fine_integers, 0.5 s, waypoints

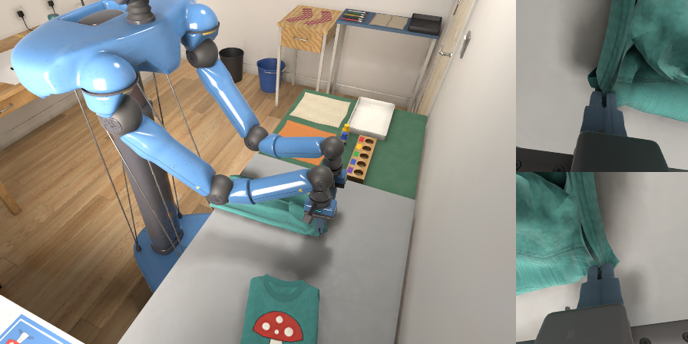R 646 -49 51, 14 0 -99, 99 3 14, 3. L 643 105 51, 14 0 -99, -99 -2 -14, 3. Base. Camera 730 -776 958, -29 67 -68, 92 40 1
64619,-4882,5150,21230,21778,1526,290,64338,10512,5112,-21686,21268,-1464,295,0,0,0

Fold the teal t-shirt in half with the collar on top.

63301,-4959,7665,20820,21358,2363,0,62890,10484,7559,-21248,20840,-2239,0,-3,-1,-1
